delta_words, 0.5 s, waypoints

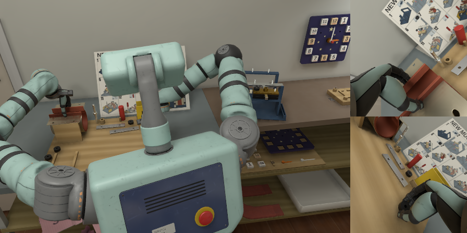R -132 667 924, 0 100 0, -45 0 89, 17, tips 12 22 105, 18 52 106, 3 50 105. L -462 575 958, -1 100 0, 11 0 -99, 46, tips 13 -8 105, 17 -66 105, 3 -67 105. Base. Camera 688, -2 54 84, 100 3 0

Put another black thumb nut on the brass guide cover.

R up 30 tipaway 0 close 14t502517495i499487495m500496498 L up 30 tipaway 0 close 14t501483498i500511498m500506499 B500501500
